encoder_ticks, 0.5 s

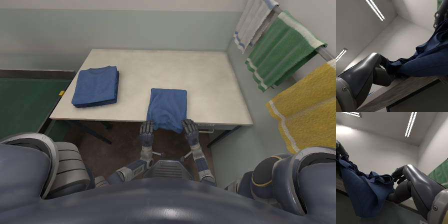R joints 40 -13 -27 48 -37 93 20, 381 -74 811, 88 47 -4, 3 2 100, 44, tips 15 17 124, 21 76 125, 4 77 125, -12 75 121, -28 76 109. L joints -48 -12 5 48 34 96 -26, 378 121 807, 100 1 -3, -3 5 -100, 4, tips 18 -43 122, 20 -64 126, 4 -60 125, -13 -56 122, -28 -56 110. Torso joints 603. Base. Head 3 60. Camera 98 3 1447, 50 2 -87, 5 -100 0
2507,1897,1745,2593,1623,3108,2270,44,15,17,124,21,76,125,4,77,125,-12,75,121,-28,76,109,1502,1914,2101,2589,2433,3138,1750,4,18,-43,122,20,-64,126,4,-60,125,-13,-56,122,-28,-56,110,603,0,0,2048,2080,2732

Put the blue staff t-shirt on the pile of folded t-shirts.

2534,1893,1737,2591,1606,3116,2275,37,15,20,124,21,73,125,4,73,125,-12,74,121,-27,76,109,1502,1915,2101,2587,2433,3139,1751,0,19,-64,112,20,-45,119,5,-53,122,-12,-55,122,-28,-56,110,603,0,0,2048,2080,2732
